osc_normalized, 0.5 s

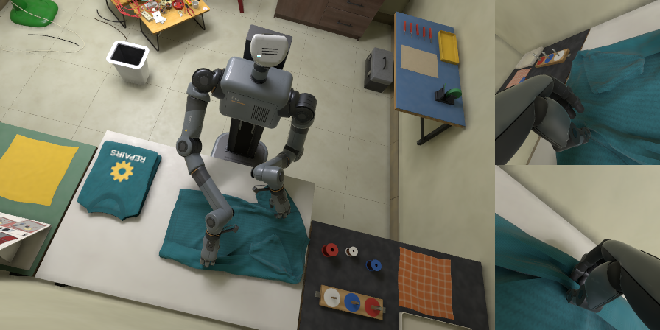R 737 15 26, 16 2 -99, 99 2 16, 14, tips 17 31 124, 25 61 125, 6 63 125, -14 63 121. L 472 235 105, 0 0 -100, -68 -73 0, 26, tips 17 -25 123, 25 -68 125, 6 -68 124, -14 -68 121. Base. Camera 820 27 1324, -40 2 -92, -24 96 13

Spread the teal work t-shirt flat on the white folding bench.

[0.005, 0.002, -0.008, 0.000, 0.000, 0.000, 1.00, 0.000, 0.042, 0.001, -0.005, -0.065, 0.000, 0.000, -0.054, 0.001, 0.007, -0.054, 0.001, 0.000, 0.000, 0.000, 0.000, 0.000, 0.000, 0.46, 0.000, 0.000, 0.000, 0.000, 0.000, 0.000, 0.000, 0.000, 0.000, 0.000, 0.000, 0.000, 0.000, 0.000, 0.000]
